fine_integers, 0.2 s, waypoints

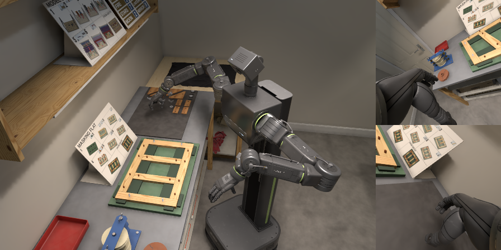R 308 -641 111, 0 1 -100, 97 -26 0, 54, tips 12 6 104, 20 72 106, 5 73 105, -9 33 55, -18 33 50. L 421 330 284, 0 0 -100, -96 26 0, 81, tips 13 10 103, 18 -89 104, 3 -90 105, -11 -90 102, -24 -88 86. Base. Camera 896 991 1243, -36 -72 -60, -88 47 -3
30831,-64113,11066,-24875,-19122,-128,5358,1215,624,10445,1993,7225,10557,533,7260,10530,-870,3343,5525,-1810,3296,5028,42118,33004,28424,19075,-24961,-28,8060,1263,1033,10330,1774,-8903,10426,338,-8953,10525,-1054,-9011,10210,-2367,-8788,8574,0,0,0

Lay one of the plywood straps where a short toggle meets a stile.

25098,-68446,11082,-26120,-17407,4,5363,1220,632,10446,1987,7208,10557,537,7258,10527,-876,3341,5523,-1785,3306,5034,42109,33022,28429,19080,-24963,-27,8060,1263,1033,10330,1774,-8903,10426,338,-8953,10525,-1054,-9010,10210,-2367,-8788,8574,-4,-6,1
